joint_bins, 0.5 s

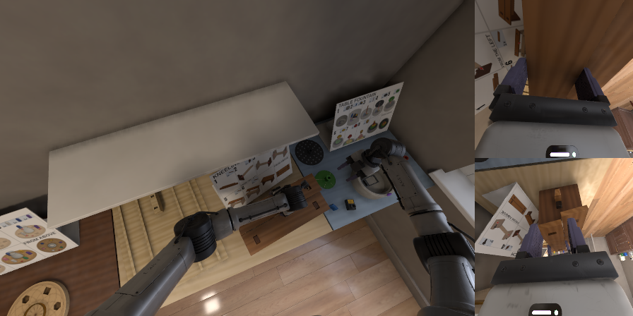R joints 16 48 -17 73 -109 91 65, 439 -477 281, -13 36 -93, -93 -37 -2, 45. L joints 34 -15 -81 63 24 -86 10, 353 -191 221, 13 5 -99, -92 -38 -14, 84. Torso joints 723. Base. Head -5 66. Camera 219 -5 1009, 41 -4 -91, -9 -100 0

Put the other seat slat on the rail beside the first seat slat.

128 128 128 128 128 128 128 122 127 128 127 124 126 132 129 200 128 128 128 128 128 128
